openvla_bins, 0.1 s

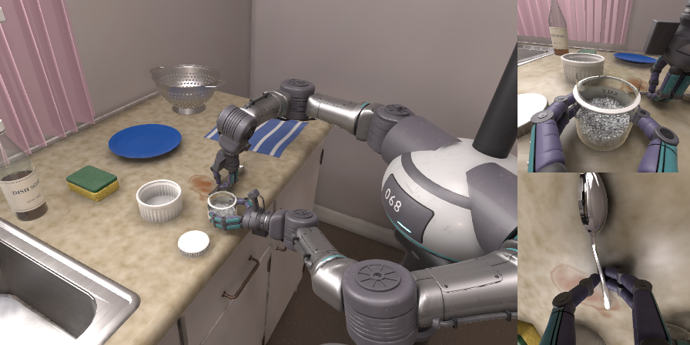R -85 23 802, -25 69 68, 79 55 -27, 5, tips 0 -9 96, 8 7 96, -8 7 96. L -73 74 705, -87 -17 47, 49 -48 73, 51, tips 0 32 95, 8 -30 96, -8 -30 96. Camera 485, 4 -83 -56

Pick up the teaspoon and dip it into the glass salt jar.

127 128 128 126 130 124 17 128 128 128 128 128 128 128 129 128 128 128 128 128 128 128 112 128 128 128 128 128 128 128 128 128
